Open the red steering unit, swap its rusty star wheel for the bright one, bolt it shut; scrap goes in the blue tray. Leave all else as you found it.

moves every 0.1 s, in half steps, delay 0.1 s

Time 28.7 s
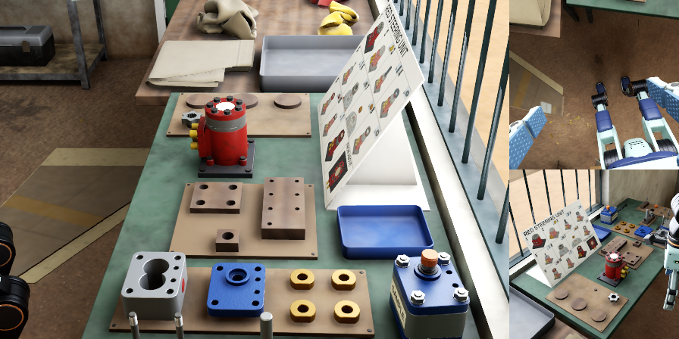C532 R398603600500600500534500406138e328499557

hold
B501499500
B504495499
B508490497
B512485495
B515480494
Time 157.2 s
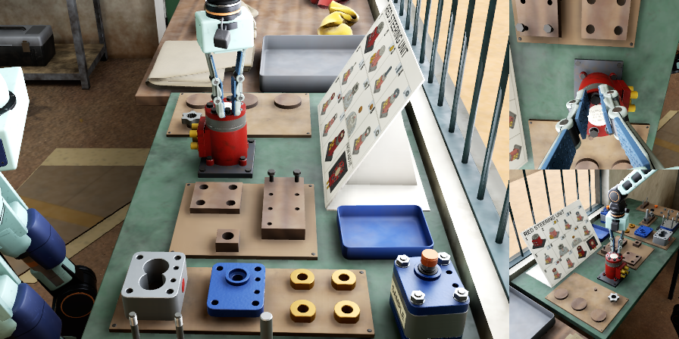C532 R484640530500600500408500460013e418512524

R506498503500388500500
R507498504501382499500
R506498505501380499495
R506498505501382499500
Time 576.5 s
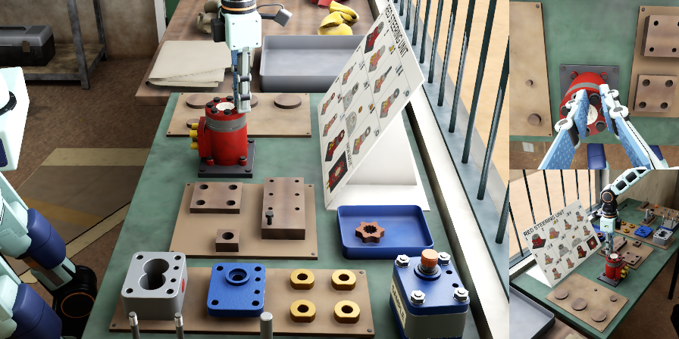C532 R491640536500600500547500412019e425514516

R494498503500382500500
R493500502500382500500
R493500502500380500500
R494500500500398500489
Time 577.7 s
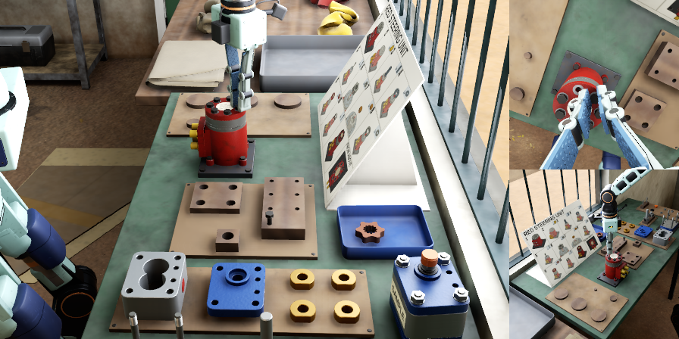C532 R490640536499600500533501406012e425514517

R504500493499622499500
R504500493499614499500
R504500496499570499500
R504500498499516499510
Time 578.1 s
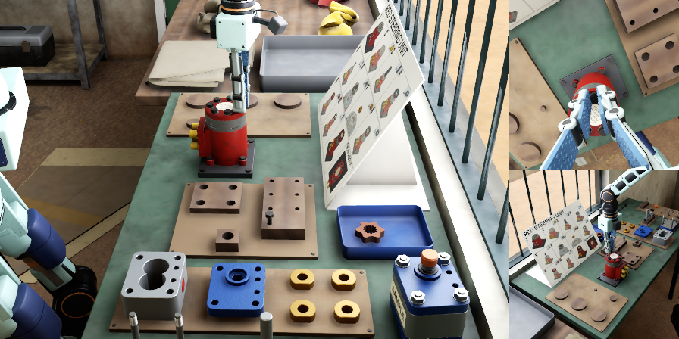C532 R490640535500600500461500408012e423514522

R504500501499456499507
R506500503500408500500
R503500506500386500500
R499500507501384499500
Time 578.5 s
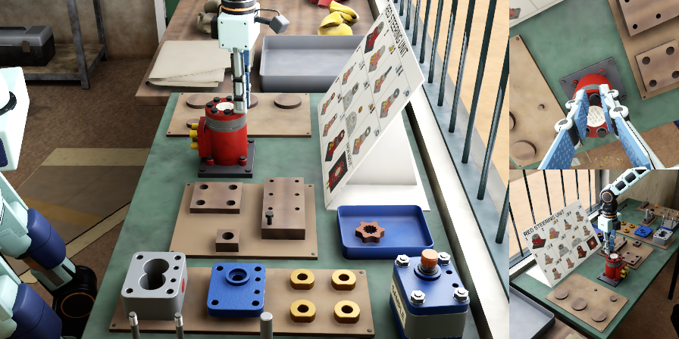C532 R491640536500600500516500401019e424514518

R496500507501382499500
R496498504500380500500
R494498503500382500500
R494500503500382500500
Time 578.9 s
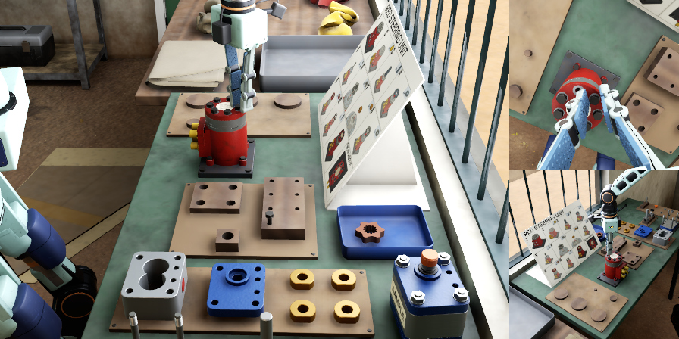C532 R490640537500600500581500441019e426514512

R493500502500380500500
R494500500500396500489
R499500499500482500500
R503502500500570500500
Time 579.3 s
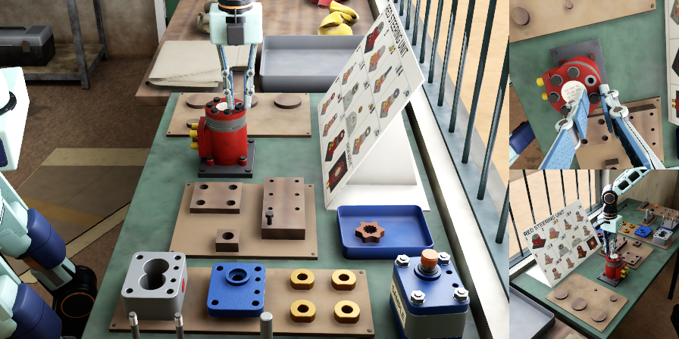C532 R489640537500600500600500507013e426514508

R508500500500612500500
R510500498500620500500
R508500497500622500495
R507500496499622499500
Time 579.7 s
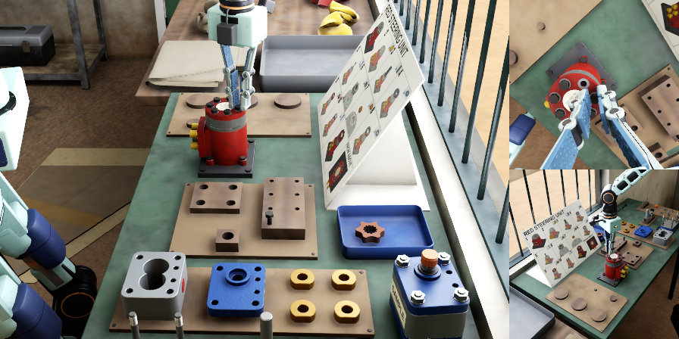C532 R490640537499600500578501437012e425514514

R507500496499618499500
R505500494499622499500
R504500493499622499500
R504500493499612499500
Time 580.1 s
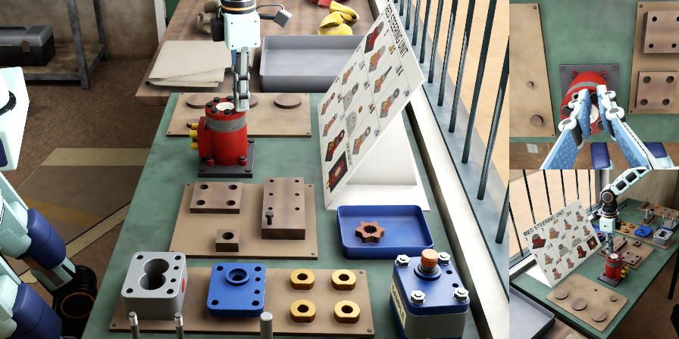C532 R490640535500600500489500401012e424514519

R504500496499572499500
hold
R504500498500504500500
hold
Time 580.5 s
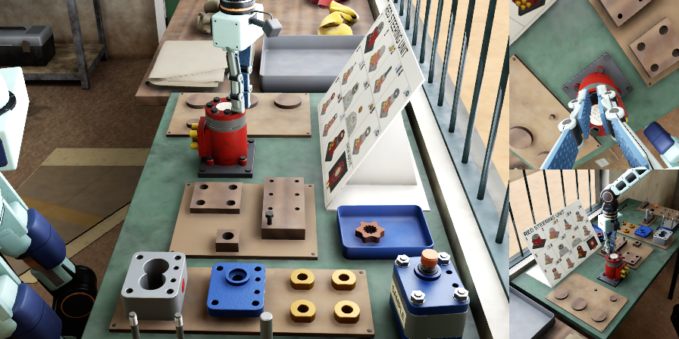C532 R490640535500600500459500409012e423514522

hold
R504500501499450499510
R504500504500402497507
R503500506501384499500
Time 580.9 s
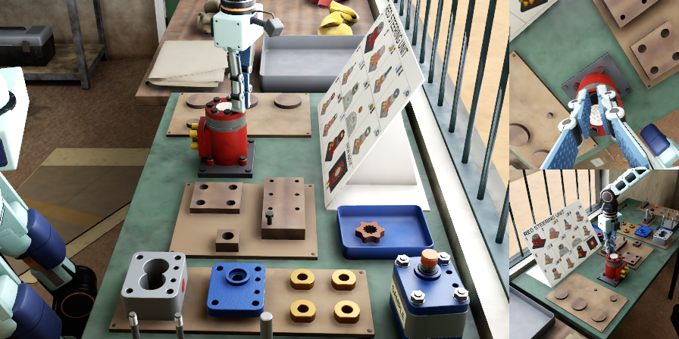C532 R491640535500600500482500402019e424514519

R500500506500380500500
R497500506500382500500
R495500506500382500500
R494500503500382500500
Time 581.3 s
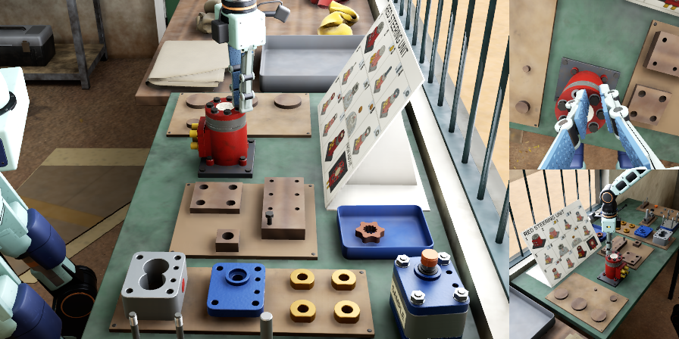C532 R490640537500600500566500425019e425514513

R494500503500382500500
R493500502500382500500
R494500500500396500489
R499500499500480500500
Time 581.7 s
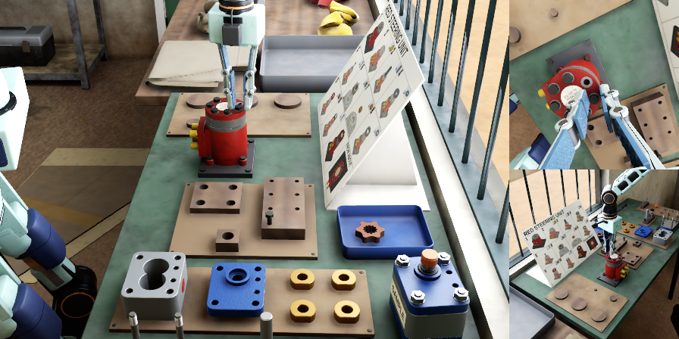C532 R489640537500600500600500503019e427514507

R503500500501570501500
R507500501500612500500
R508500500500620500500
R510500498500622500495
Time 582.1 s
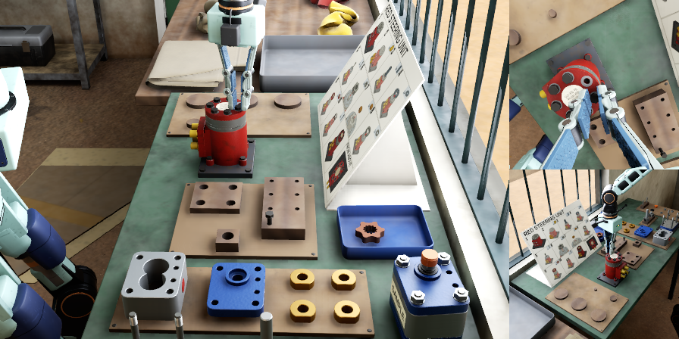C532 R489640537499600500585501447012e426514512

R508500497500622500500
R508500497499618499500
R507500496499620499500
R505500494499622499500
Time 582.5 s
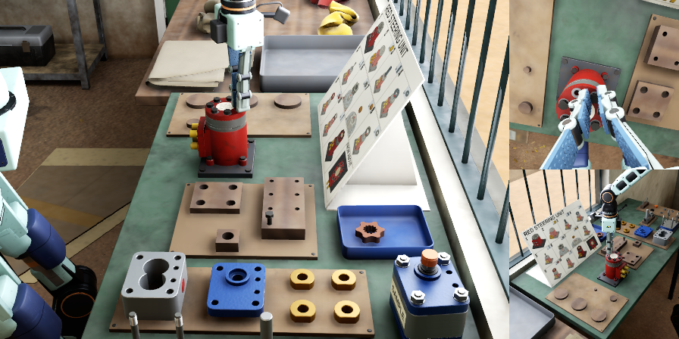C532 R490640536499600500523501403012e424514518

R505500494499614499500e488500536
R504500496499570499500
R506500497499516499510
R506500500499456499507
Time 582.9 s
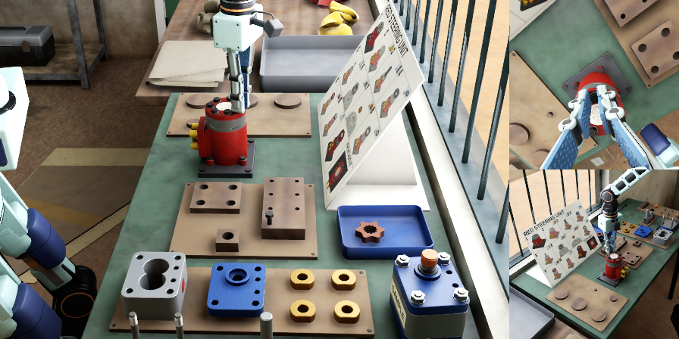C532 R490640535499600501461500408012e423514522

R507500504500408497500
R506500505500386497500
R506498505500380497500
R503498506501378499500
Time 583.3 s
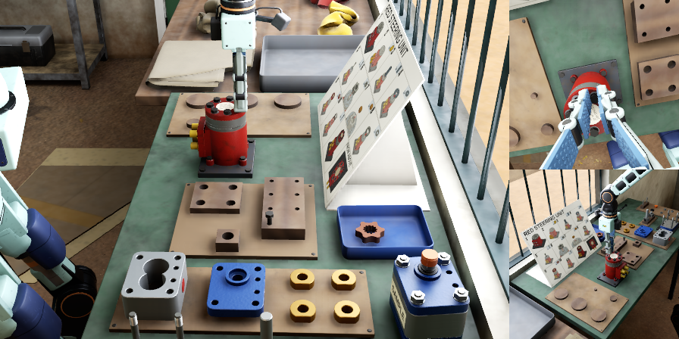C532 R490640536500600500526500403014e424514517

R496500504500380500500
R494500503500382500500
R494500503500380500500
R494500500500380500500
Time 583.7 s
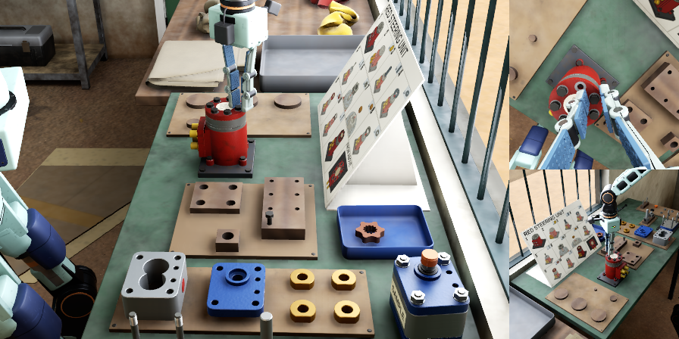C532 R490640537500600500596500471019e426514511

R494500500500398500489
R499500501500484500500
R504500501500568500500
R508500500500610500500
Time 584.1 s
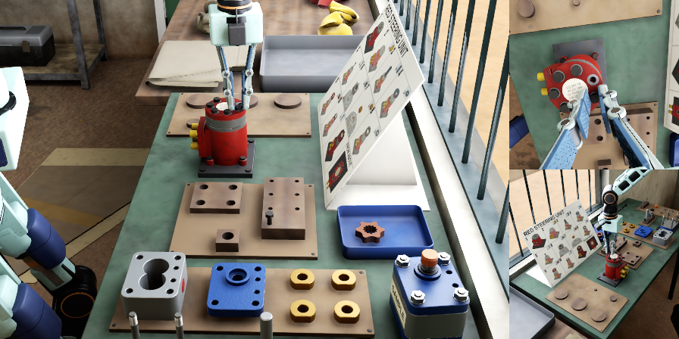C532 R489640537500600499600500498014e426514510

R508500500501620499500
R508500497501622499500
R508500497500622500500
R507500496500622500500
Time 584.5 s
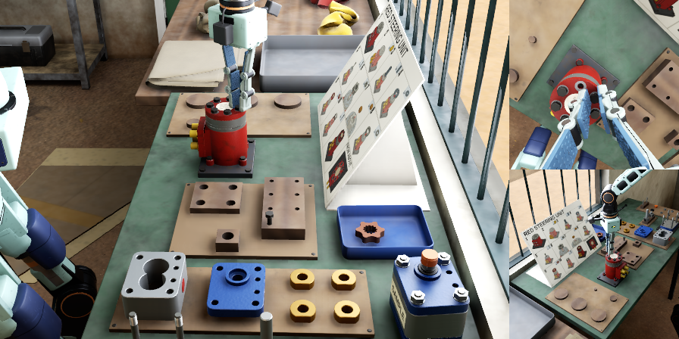C532 R490640536499600500553501415014e425514515

R507500496499620499500
R505500494499620499500
R504500493499612499500
R504500496499572499500
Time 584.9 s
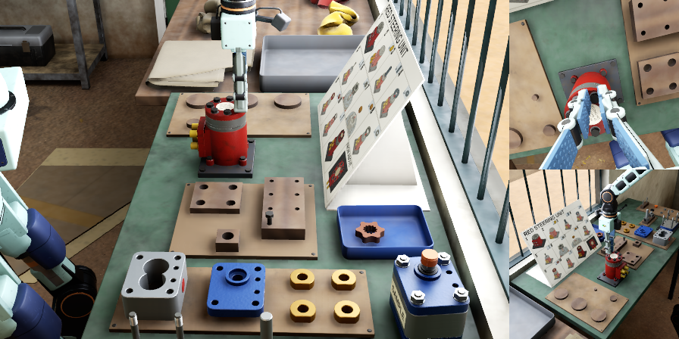C532 R490640535499600501470500405014e423514521

R506500497499528499500
hold
hold
hold
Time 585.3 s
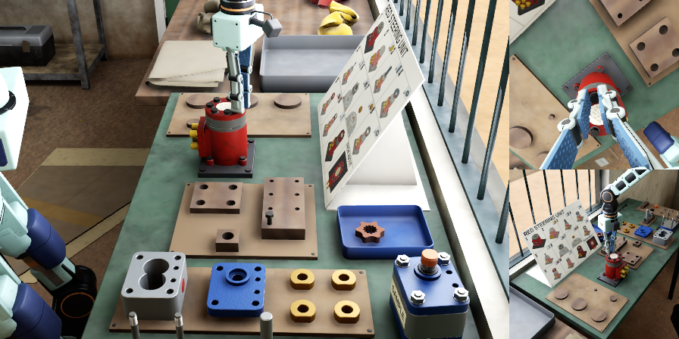C532 R490640535499600500459500409014e423514522

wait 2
R504500498499492499510
R506500500500452497505
R506500503501408499500
R500500506500386500500
